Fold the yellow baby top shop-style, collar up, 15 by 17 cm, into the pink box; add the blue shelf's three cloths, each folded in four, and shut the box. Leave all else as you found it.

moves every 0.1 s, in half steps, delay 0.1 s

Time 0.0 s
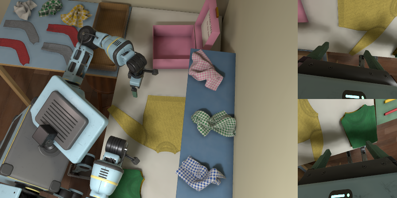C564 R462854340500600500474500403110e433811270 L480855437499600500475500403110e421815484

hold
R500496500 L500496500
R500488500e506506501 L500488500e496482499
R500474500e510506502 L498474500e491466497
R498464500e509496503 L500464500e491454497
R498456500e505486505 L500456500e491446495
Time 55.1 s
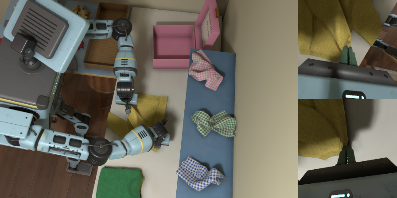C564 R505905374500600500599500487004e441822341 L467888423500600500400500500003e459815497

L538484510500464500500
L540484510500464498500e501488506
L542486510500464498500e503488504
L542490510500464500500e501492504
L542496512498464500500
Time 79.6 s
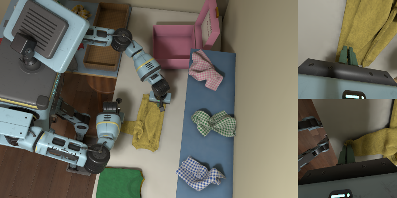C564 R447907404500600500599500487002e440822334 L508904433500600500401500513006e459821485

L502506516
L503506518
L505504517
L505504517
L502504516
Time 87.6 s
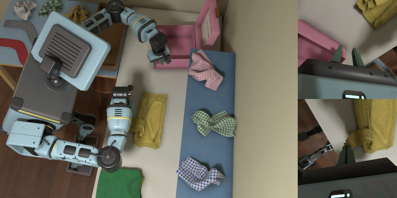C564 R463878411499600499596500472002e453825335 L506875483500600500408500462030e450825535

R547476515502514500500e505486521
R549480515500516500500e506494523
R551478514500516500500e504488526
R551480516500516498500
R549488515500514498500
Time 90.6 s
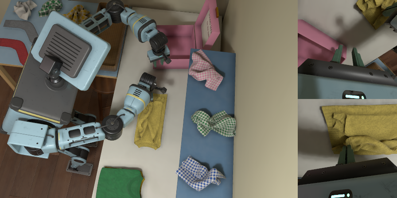C564 R491901440499600500501500400002e452839374 L506875483501600500408500462030e450825535

R491514505500524500500
R494508503500514500500
hold
hold
hold
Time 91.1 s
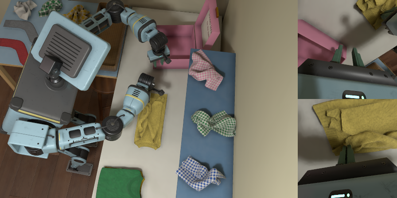C564 R490903440500600500490500400002e451840374 L506875483501600500408500462030e450825535

hold
R501500504506500499500
R503502510510500498500
R506504511512502498500
R506504513510502498500
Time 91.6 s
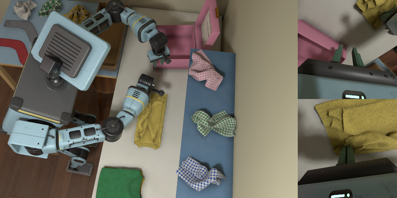C564 R490904442500600506490506401002e452841373 L506875483501600500408500462030e450825535

R504504514510500498500
R504504512510500498510
R503502510510500498507
R502502510508500499510
R502502510
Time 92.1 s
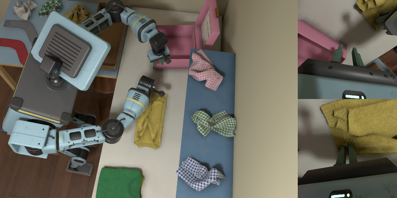C564 R491904445502599514490514401013e452843371 L506875483501600500408500462030e450825535

R500502510504500499513
R499500508506500499500
R501500506506500499508
R501500506504500499500
R501502506504500499500
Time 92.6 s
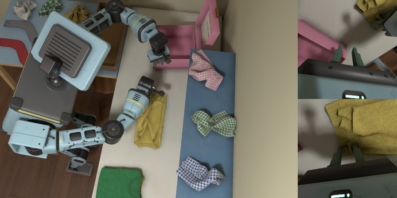C564 R491904447502598518490518402034e451844371 L506875483501600500408500462030e450825535

L500500500
R500500502
R500492500
R500480500
R500464498
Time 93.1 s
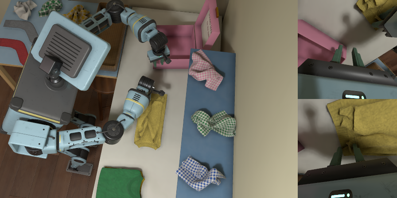C564 R491902447502598519490519402034e452844371 L506875483501600500408500462030e450825535

R497454496
R497452494
R497458492e506474487
R496466488498498500500e506474489
R494472485494496501500
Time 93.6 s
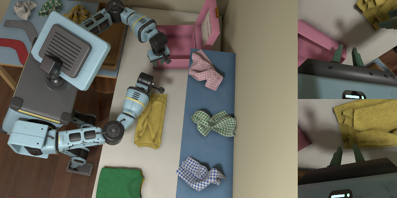C564 R491892446503598519490519402034e453839368 L506875483501600500408500462030e450825535

R490476477492496501500
R487474470494496501500
R484476462494494501500
R481478456494494501500
R481478452494496501500
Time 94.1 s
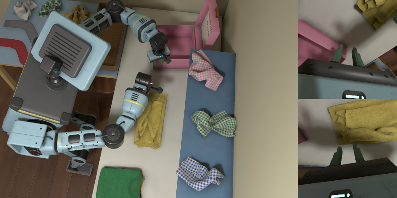C564 R487885438501599513495513401034e454834362 L506875483501600500408500462030e450825535

R480478448492496501500
R477480445492496501500
R477482441494494501500e500484445
R478484437494494501500e497484442
R478486437492496501500e496486448
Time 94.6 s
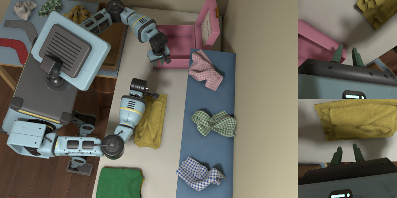C564 R482880423501600508499508400034e455831349 L506875483501600500408500462030e450825535

R478490439492496501500e494490450
R478492437494496501500
R480494436494496501500
R482496436494496501500
R484498436496496501500
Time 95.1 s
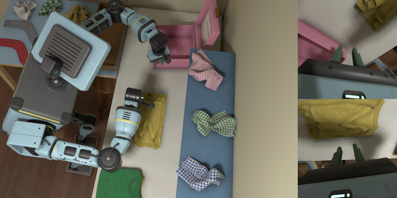C564 R475877405500600501503501400034e452829331 L506875483501600500408500462030e450826535

R483500432
R482500424e474496433
R482500420
R484500420
R485502425
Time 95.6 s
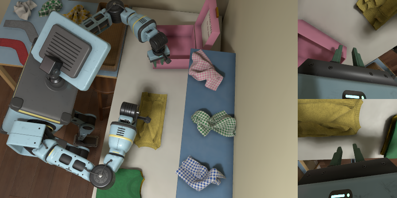C564 R471877387500600501504501400034e446828316 L506875483501600500408500462030e450825535

R489500439
R491500455498500500500
R496500474
hold
R500500500
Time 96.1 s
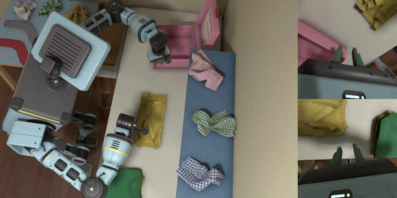C564 R469877374500600500504500400034e439829304 L506875483501600500408500462030e450825535

hold
hold
L496500499 B501501500
L491500497 B503502500
L489500496 B505503500
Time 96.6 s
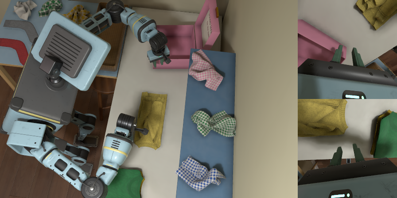C564 R469877374500600500504500400034e439829304 L506875483501600500408501462030e450825536

L487502494 B507504500
L485502492 B508505500
L485500492 B508505500
L485500492 B507505500
L487500494 B506504500
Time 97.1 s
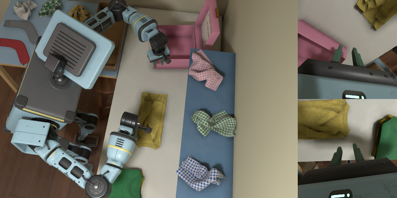C564 R473877376500600500504500400034e443829306 L506875483501600500408500462030e453826539

L491500497 B504502500
L496500499
B501500500
hold
L498500498 B501501500
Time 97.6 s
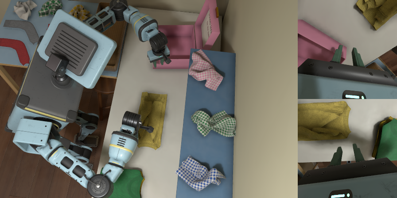C564 R475877377500600500504500400034e445829307 L506875482501600500408500462030e454826539

L496500499
L496500499 B502502500
L495500497 B503502500
L495500497 B503502500
L493502497 B504502500
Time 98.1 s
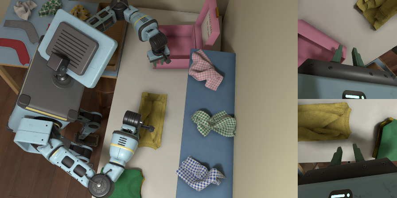C564 R476877378500600500504500400034e446829307 L506875483501600500408500462030e455826540

L491500497 B504502500
L491500497 B504503500
L491500495 B504503500
L489500496 B504503500
L489500496 B504503500
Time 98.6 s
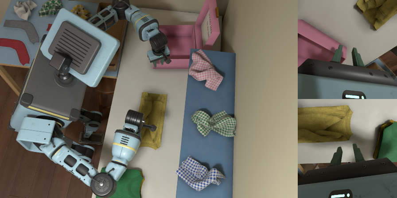C564 R478877379500600500504500400034e448829308 L506875483501600500408500462030e457826542

L491500495 B505503500
L491500495 B505503500
L491500495 B504502500
L491500495 B504502500
L489500496 B504503500
